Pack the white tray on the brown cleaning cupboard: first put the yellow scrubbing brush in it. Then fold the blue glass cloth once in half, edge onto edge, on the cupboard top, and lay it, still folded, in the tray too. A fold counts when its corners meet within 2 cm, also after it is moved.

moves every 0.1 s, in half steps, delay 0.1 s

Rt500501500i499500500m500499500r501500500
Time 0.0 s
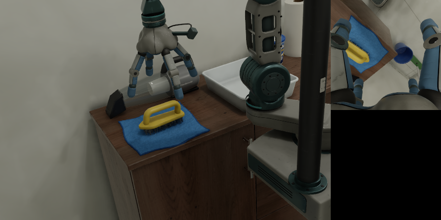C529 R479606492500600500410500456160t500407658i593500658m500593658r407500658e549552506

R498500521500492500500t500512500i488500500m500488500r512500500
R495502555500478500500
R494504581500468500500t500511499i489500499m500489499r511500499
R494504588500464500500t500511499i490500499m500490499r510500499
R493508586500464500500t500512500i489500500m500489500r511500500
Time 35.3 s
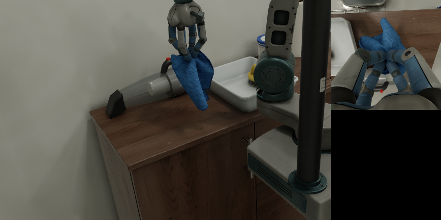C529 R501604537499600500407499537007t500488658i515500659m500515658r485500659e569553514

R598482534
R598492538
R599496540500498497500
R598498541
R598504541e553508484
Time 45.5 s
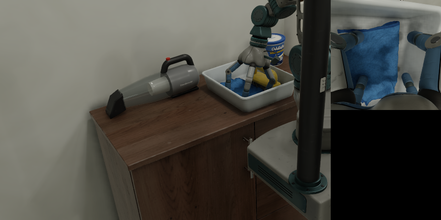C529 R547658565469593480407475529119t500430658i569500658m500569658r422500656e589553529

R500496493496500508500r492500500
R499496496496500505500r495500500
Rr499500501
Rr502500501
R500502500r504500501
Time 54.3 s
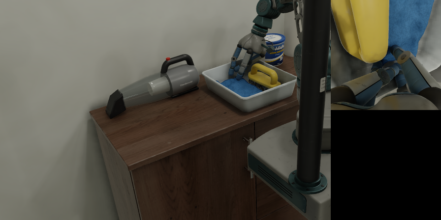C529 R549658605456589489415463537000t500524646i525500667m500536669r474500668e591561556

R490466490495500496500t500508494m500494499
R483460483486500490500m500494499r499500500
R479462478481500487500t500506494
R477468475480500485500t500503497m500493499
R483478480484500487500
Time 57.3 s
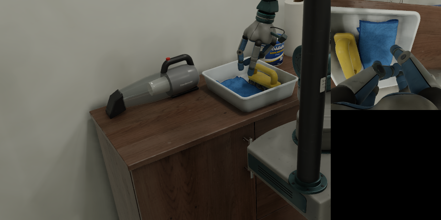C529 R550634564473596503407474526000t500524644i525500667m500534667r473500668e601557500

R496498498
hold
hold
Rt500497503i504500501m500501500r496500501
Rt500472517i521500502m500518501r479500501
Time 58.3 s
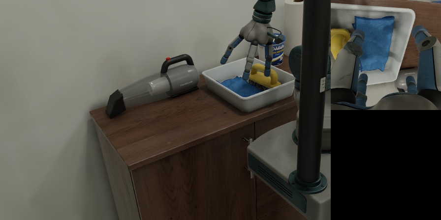C529 R548633563473596505407473525149t500421665i584500661m500589660r417500662e601558500

Rm500503499
hold
R500514500t500511499i489500500m500487500r511500500
R500538500t500512499i488500500r512500500
R498554501i489500500r511500500
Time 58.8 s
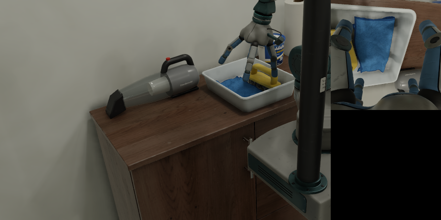C529 R548635563473596505407473525157t500413659i587500658m500589658r413500658e601558500

R500560500t500503499i497500499r503500499e503492522
R501558502t500504500i497500500m500495500r503500500e526484543
R501554502t500502500i497500500m500495501r503500500e532482556
R502550499i498500500m500497501r502500500e520484549
R500542497t500502500i496500501m500495501r504500501e507490537
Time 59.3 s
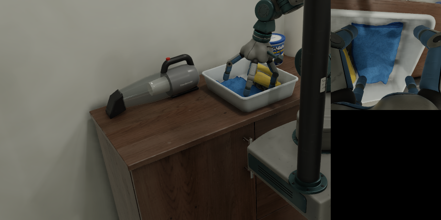C529 R548651563473596505407473525140t500420658i579500658m500579658r421500658e604555509

R499532498i500500499m500500499r500500499e500494527
R500524500t500502500i496500500m500496500r504500500e498496521
R501516502t500500499i501500500m500502500r499500500e499496516
R506508505m500502500e501498509
R509502509t500499500i502500500r498500500e503500508
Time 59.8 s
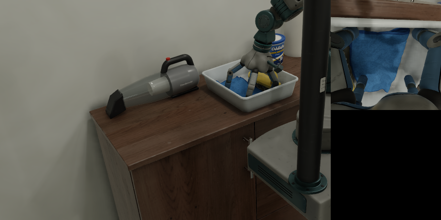C529 R549658564473596505407473525137t500422657i577500658m500578658r423500658e604553517

R508500511e503500508
R504500512e500498510
R499500516e496498512
R494498516e493500515
R491498519t500501500e492500516
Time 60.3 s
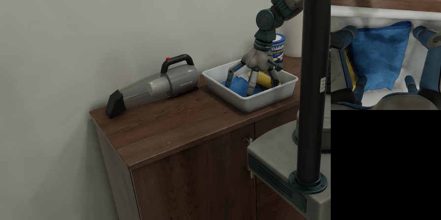C529 R549658567473596505407473525138t500421657i578500658m500578658r422500658e604552520

R492498516e493500515
R496500508
R499498498
R503498490
R507500485
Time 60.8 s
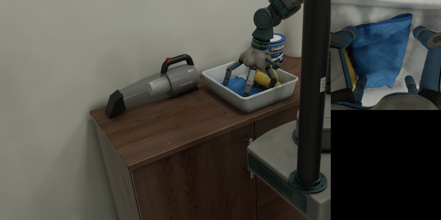C529 R548658569473596505407473525137t500422657i578500658m500578658r422500658e603552521

R507500483
R507500483
R507500483e519502492
R508500487
hold
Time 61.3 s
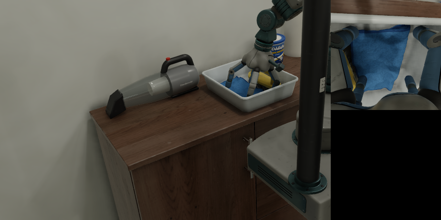C529 R551658564473596505407473525137t500422657i578500658m500578658r422500658e607553518

R499496498
R499484498
R500468500
R500452503
R498444504
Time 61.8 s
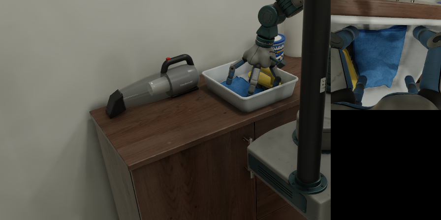C529 R551651564473596505407473525137t500422657i578500658m500578658r422500658e610553515

R496434508
R494440512
R496466508
hold
hold
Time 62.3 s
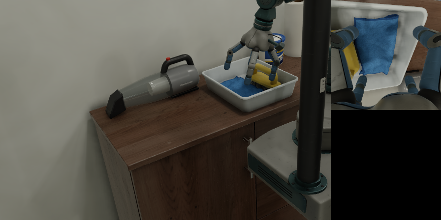C529 R550640566473596505407473525137t500422657i578500658m500578658r422500658e612553512

R490524514501502494500t500504500i497500500m500497500r503500500
R484546526500506490500t500505500i496500500m500496500r504500500
R483560527500506490500t500505500i496500500m500496500r504500500
R490558520501506492500t500501500i499500500m500499500r501500500
R495550511t500505501i493500501m500493501r507500501
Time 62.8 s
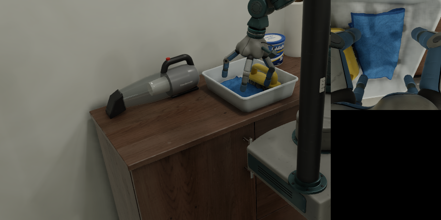C529 R547650570479598506407478529129t500427657i575500658m500575658r425500658e605552519

R496542505t500501500i498500500m500497500r502500500
R500532500t500503500i496500500m500496500r504500500
R502524499t500498499i501500499m500501499r499500499
R498512494
R496504488t500498500
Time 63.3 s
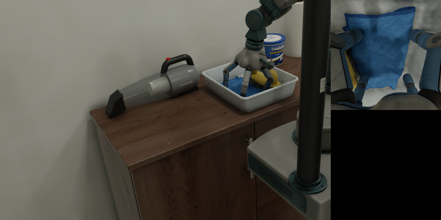C529 R546659571481598507407479529124t500428657i572500657m500572657r428500657e599553525

R496500483
R497500485
R497500490
R499498496
R499492498
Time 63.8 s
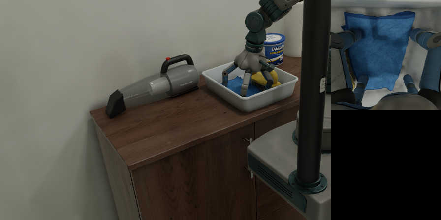C529 R546659568481598507407480529126t500427657i572500657m500572657r428500657e600553523

R500482500
R502472499
R503466498
R507460493498498501500
R511454487
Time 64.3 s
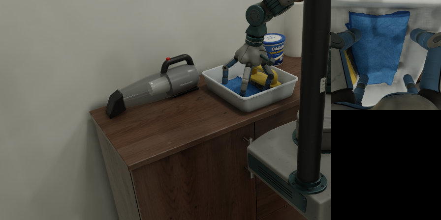C529 R546653567480598507407479529126t500427657i572500657m500572657r428500657e603552520

R513454484498496504500e536500474
R513460484
R512476489498498501500
hold
hold
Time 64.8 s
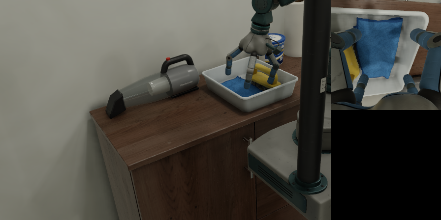C529 R549643564478598505406478527126t500427657i572500657m500572657r428500657e611553514

R500500500
R498502501501500502500t500495500i506500500m500506500r494500500
R500510510511502509500t500483500i518500500m500518500r482500500
R503518515522504517500t500486500i518500500m500518500r482500500
R505524514527504517500t500488500
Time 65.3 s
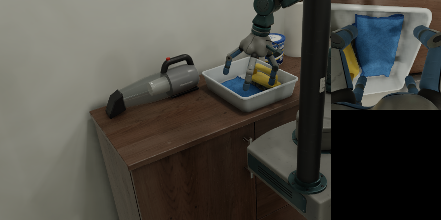C529 R549645565474596510408472527148t500416658i583500658m500583658r416500658e612553513

R504528512524504517500t500495500
R503532508515502511500
R502532503
R501528502
R500520500
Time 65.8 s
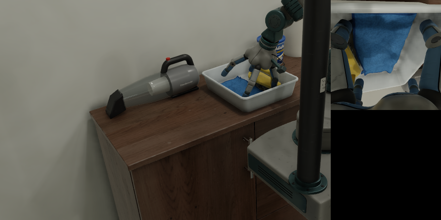C529 R549653568465591524412460524160t500408658i591500657m500591657r408500657e614553511

R501512494
R503504490
R503500490
R503500490
R503500490
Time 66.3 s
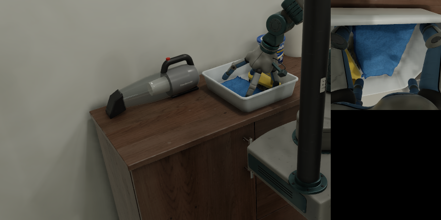C529 R550655566465591524412460524160t500408658i591500657m500591657r408500657e615553511

R505500489
R503500493
R500498497t500498499i503500500m500502500r498500500
R500488500e503498490
R500474500e507498483
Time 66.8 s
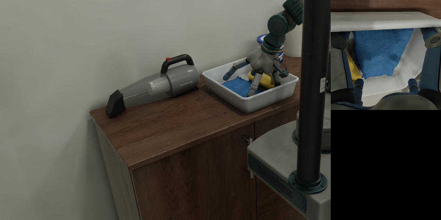C529 R551653565465591524412460524160t500407657i594500657m500593657r407500657e617553509

R500462500t500499500
R500452500499500498500i499500500e520500483
R503440500493500490500
R507432500486500483500
R516434501479502478500
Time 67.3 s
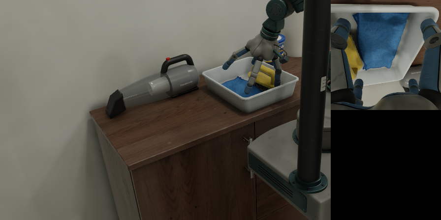C529 R552640564471594520409467526160t500406657i593500657m500594657r406500657e620553506

R529440499474502474500
R539444499473502473500
R539452499477500475500
R524472500486500483500e486500522
R510490500e496502515
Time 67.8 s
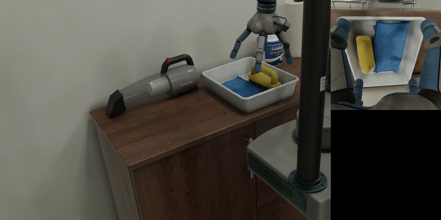C529 R560626564491600501405492531160t500406657i593500657m500594657r406500657e615552511

hold
hold
hold
hold
hold
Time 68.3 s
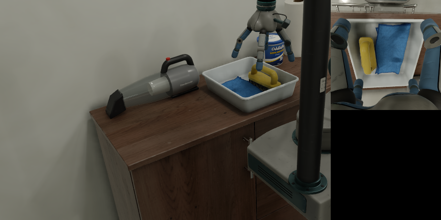C529 R561626564492600500405493531160t500406657i593500657m500594657r406500657e614552511

R493510500498494514500
R488518501497488527500
R489522498496486532500
R489520498496484535500
R487520499496484535500
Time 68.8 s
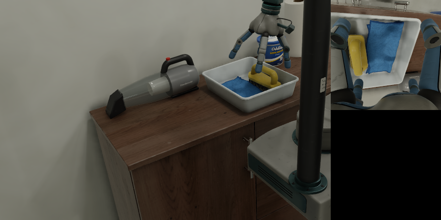C529 R558630563475597497406476523160t500406657i593500657m500594657r406500657e616552511

R487522499496486535500
R489524498494486533500
R492524499494484533500
R493524500497484534500
R494526502496486532500
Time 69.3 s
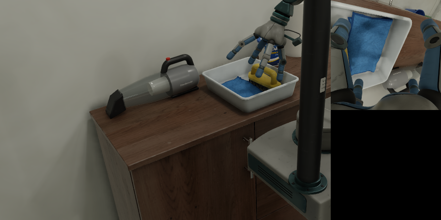C529 R554636563448584487415449511160t500406657i593500657m500594657r406500657e617554516

R496536501498492521500
R496548501500498510500e502518530
R498546497500500503500e501516519
R502538499
R500530500
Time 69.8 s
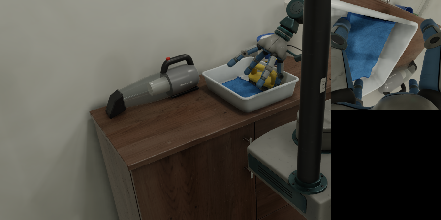C529 R553646563437576483422438508160t500406657i593500657m500594657r406500657e618558525

R500522500
R500510497
R503504493
R500502490
R502502489t500499500
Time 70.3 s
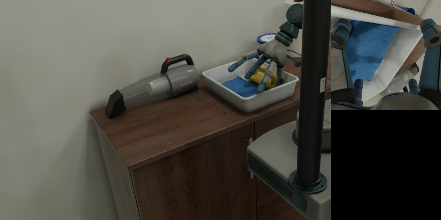C529 R553649562438577483422438508160t500407658i593500657m500594657r406500657e617558526

R501502492
R501502492
hold
R500500497t500498499
R500490497
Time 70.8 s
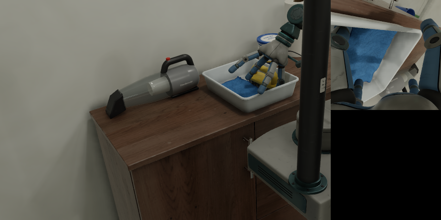C529 R553649560438577483422438508160t500407658i593500657m500594657r406500657e617558525

R500476497t500498499
R500460500
R500452500500500497500t500501500
R501456502501506487500
R501464502501512474500
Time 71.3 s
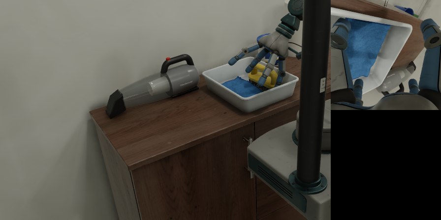C529 R554641560439578484421440509160t500406657i593500657m500594657r406500657e618556521

R504468502504514468500
R505468504504514468500
R508470504504514468500
R509472506504516465500
R512474506504516465500
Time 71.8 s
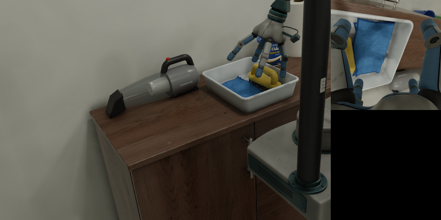C529 R556632561466594494408467520160t500407657i593500657m500594657r406500657e617553510

R516474508504514465500
R516476508503514466500
R513480508504514468500
R508488504503510480500
R503496500
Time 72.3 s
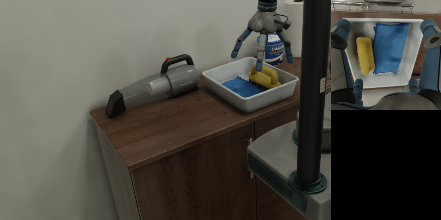C529 R560627563490600500405491531160t500407657i593500657m500594657r406500657e615553511

hold
hold
hold
hold
R496508501499492513500
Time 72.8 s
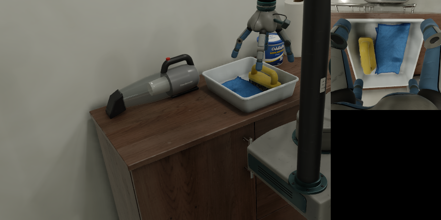C529 R560627564492600500405492531160t500407657i593500657m500594657r406500657e614553511

R490518500497486527500
R489522498496486532500
R488522496494486533500
R488520496496484535500
R489522498496484535500
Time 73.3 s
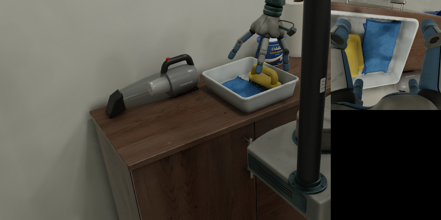C529 R556632563466594494407467519160t500407657i593500657m500594657r406500657e616553511

R489522498496484535500
R489524498496486535500
R493526500496486532500
R494528499498486531500
R494538499498490521500
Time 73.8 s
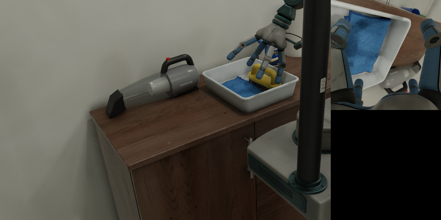C529 R553637562443581485418444510160t500407657i593500657m500594657r406500657e617554518

R497548500497496510500
R497546500
R500538500e500512514
R500528500
R500522500
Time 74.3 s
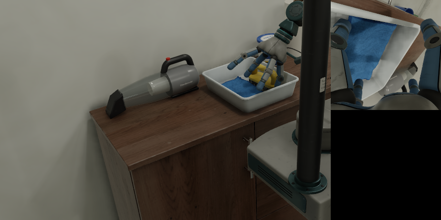C529 R553648562438576482422438508160t500407657i593500657m500594657r406500657e617558527

R498512501
hold
R499504498501500502500t500499500
Rt500498500
hold
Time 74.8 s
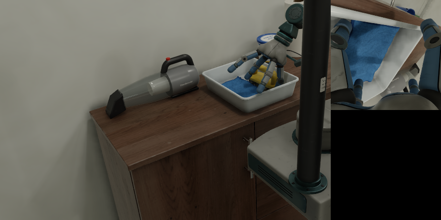C529 R553650562439577483421439508160t500408658i593500657m500593657r406500657e617558527

hold
R499504498
R499504496t500497499
R500504493
R502504489
R501504487t500497498
R502504489t500496498
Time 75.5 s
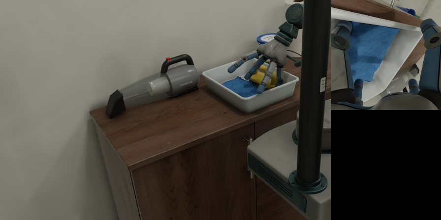C529 R553650561439577483421439507160t500408658i593500657m500593657r406500657e617558525

R501504492
R501502494
R500492497
R502478499
R502462499t500501500
